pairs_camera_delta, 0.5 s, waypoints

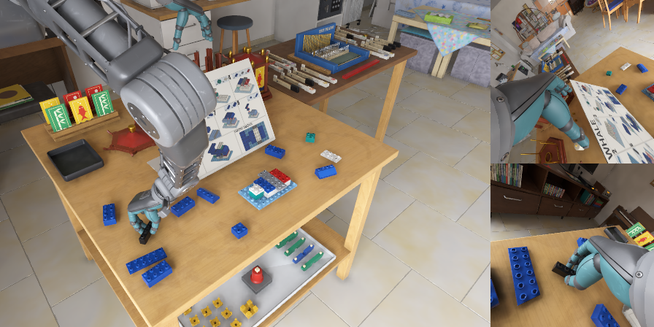R -259 173 947, -1 78 62, -96 -18 21, 13, tips 15 33 124, 24 60 126, 6 61 125, -10 41 63. L -151 -354 1034, 0 78 62, -76 40 -51, 96, tips 15 12 123, 21 -106 124, 4 -106 125, -13 -107 122. Base. Camera 747, 0 -78 -62

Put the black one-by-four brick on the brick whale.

R: position x=+18 y=-36 z=-17 rotation rx=+0.0 ry=+2.3 rz=+1.8 grip=-13 thumb thumb_x=+1 thumb_y=+5 thumb_z=-1 index index_x=+0 index_y=-3 index_z=-1 middle middle_x=+0 middle_y=-3 middle_z=-1 ring ring_x=+0 ring_y=+1 ring_z=-3 | L: position x=+0 y=+0 z=+0 | base forward=+0 left=+0 turn_left=+0.0
